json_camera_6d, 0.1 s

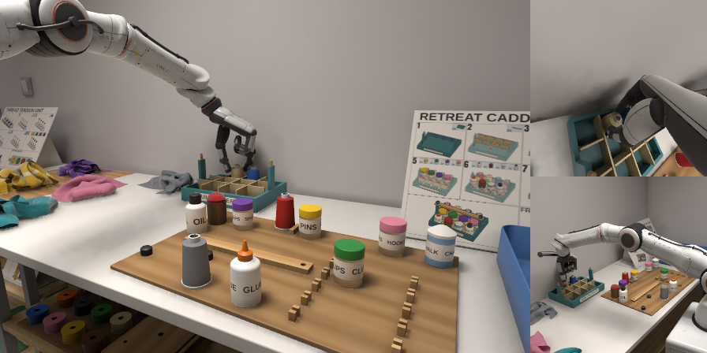R -88 -33 1064, -1 97 23, 95 -6 29, 22, tips 22 36 176, 22 94 178, 10 64 89, -15 61 79, -31 59 73. Base. Camera 298, -1 -97 -23
{"arm": {"position": [-0.088, -0.033, 1.064], "rotation": [-0.299, -0.217, 0.929, 0.954, -0.061, 0.293], "gripper": 0.022, "thumb": [0.022, 0.036, 0.176], "index": [0.022, 0.094, 0.178], "middle": [0.010, 0.064, 0.089], "ring": [-0.015, 0.061, 0.079], "little": [-0.031, 0.059, 0.073]}, "base": [0.000, 0.000, 0.000]}

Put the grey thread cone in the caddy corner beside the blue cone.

{"arm": {"position": [-0.089, -0.049, 1.047], "rotation": [-0.308, -0.215, 0.927, 0.951, -0.062, 0.301], "gripper": 0.031, "thumb": [0.022, 0.030, 0.176], "index": [0.022, 0.101, 0.178], "middle": [0.009, 0.063, 0.097], "ring": [-0.015, 0.059, 0.084], "little": [-0.031, 0.058, 0.078]}, "base": [0.000, 0.000, 0.000]}
